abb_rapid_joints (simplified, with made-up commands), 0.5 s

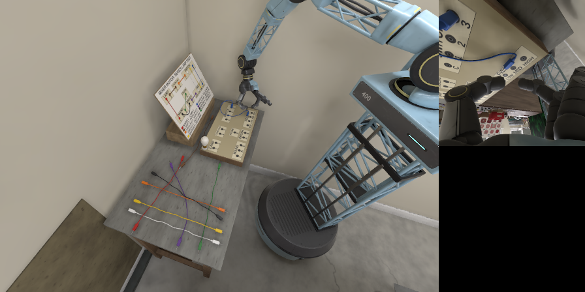R joints 63 76 -4 81 14 49 104, 340 -529 901, -7 43 -90, -100 -2 7, 23, tips 0 -24 158, 30 122 159, 0 22 160, -30 124 157. Torso joints 842. Base. Camera 820 333 1732, -20 -58 -79, -96 26 6
MoveAbsJ [62.6,76.3,-3.7,81.0,14.0,48.6,104.2], v10, fine, tool0;
g_MoveTo 23.1;
Set_thumb [0.0,-24.4,157.7];
Set_index [30.3,122.5,159.0];
Set_middle [0.0,22.0,159.7];
Set_ring [-30.3,124.3,156.8];
Set_torso [841.7];
Set_base [0.0,0.0,0.0];

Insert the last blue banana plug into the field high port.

MoveAbsJ [63.1,76.9,-3.4,80.4,14.3,49.0,103.9], v10, fine, tool0;
g_MoveTo 23.0;
Set_thumb [0.0,-24.3,157.7];
Set_index [30.3,125.7,155.9];
Set_middle [0.0,22.2,160.2];
Set_ring [-30.3,124.2,157.2];
Set_base [-0.2,0.0,0.0];
